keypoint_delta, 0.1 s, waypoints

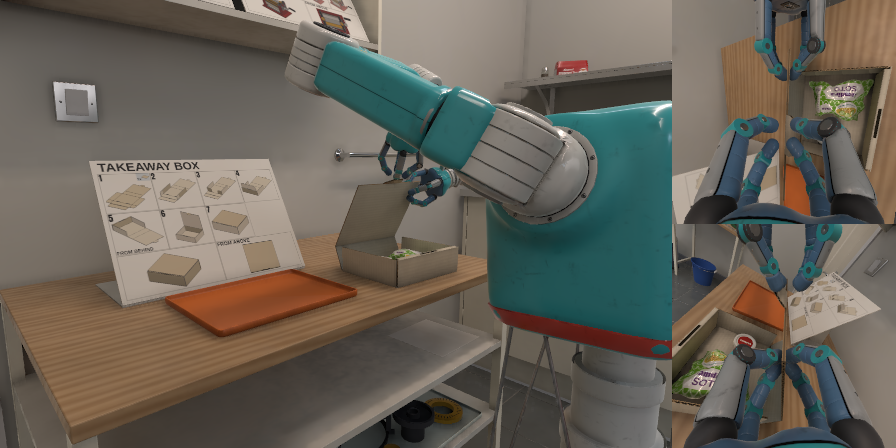R 182 96 1093, -81 26 -52, -47 23 85, 4, tips 0 -8 119, 9 0 119, 0 9 119, -11 0 120. L 142 42 1025, -12 83 54, 98 20 -8, 22, tips 0 18 123, 17 0 123, 0 -17 122, -13 0 121. Base. Camera 275, 0 16 99, 100 0 0

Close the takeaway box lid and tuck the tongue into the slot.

R500499500498501504502500496t501506496i493495496m505494496r506500497 L499514503502501498492499498t500502501i502500501m500497501r486500505 B500500500
